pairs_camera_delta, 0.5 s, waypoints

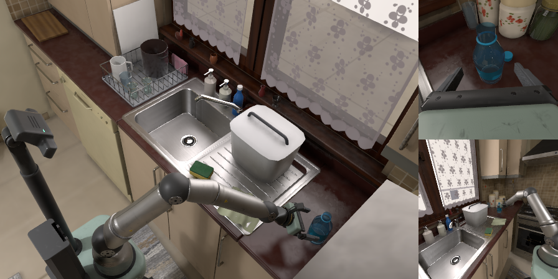R 390 324 1421, 83 30 47, 10 75 -66, 110. Camera 1363, 4 -66 -75

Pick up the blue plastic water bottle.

position x=+49 y=+20 z=+29 rotation rx=+0.0 ry=+0.1 rz=-0.1
